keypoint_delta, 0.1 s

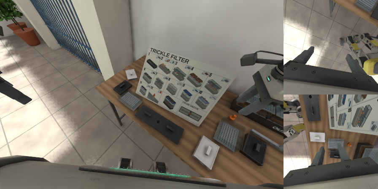R 334 265 163, 0 100 0, 43 0 90, 42. L -371 211 176, 0 100 0, 88 0 -48, 104. Base. Head 5 52. Camera 512, 0 79 62, 100 0 0

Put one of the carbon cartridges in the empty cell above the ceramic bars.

R500500500500500500500500500 L500500500500500500500500501 B498500564 E499500
